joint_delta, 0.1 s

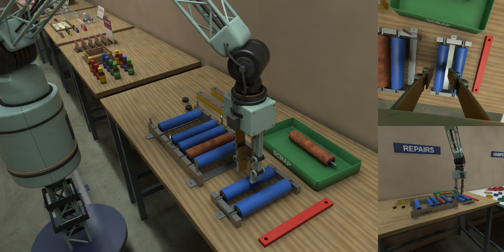R joints 55 53 87 0 41 -56, 532 -726 84, 0 0 -100, 0 -100 0, 49. Torso joints 244. Base. Camera 71 -1301 715, 37 76 -54, 86 -49 -10

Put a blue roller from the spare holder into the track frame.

R499508502500490501500 B500500500
